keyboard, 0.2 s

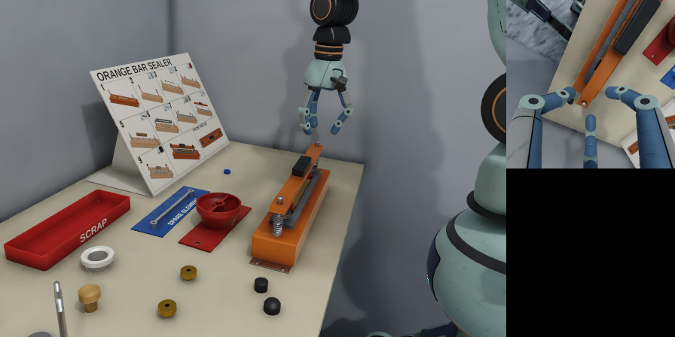R 167 263 905, 1 100 0, -94 1 33, 52, tips 0 -34 147, 30 17 147, -29 17 147. Base. Camera 437, 3 38 92, 100 -7 0

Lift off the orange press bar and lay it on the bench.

> a19 s41
